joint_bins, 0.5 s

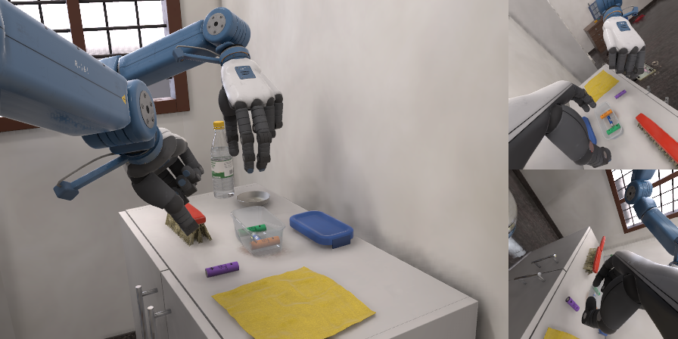R joints -28 87 -6 135 55 -22 -33, 504 -335 109, 49 -7 -87, 21 98 3, 14, tips 24 42 154, 25 92 156, 9 61 105, -14 57 94, -30 56 85. L joints 59 1 -57 74 74 -81 -42, 689 -225 177, 1 2 -100, 20 98 2, 104, tips 21 -4 176, 34 -129 178, 9 -129 178, -14 -57 94, -30 -56 85. Torso joints 397. Camera 197 -1049 417, 51 82 -27, 84 -54 -6

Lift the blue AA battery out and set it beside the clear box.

153 112 108 120 145 118 101 25 128 128 128 128 128 128 128 128 128 128 128 128 128 128 128 125 128 126 126 126 131 125 194 128 128 128 128 128 128 128 128 128 128 128 128 128 128 128 128
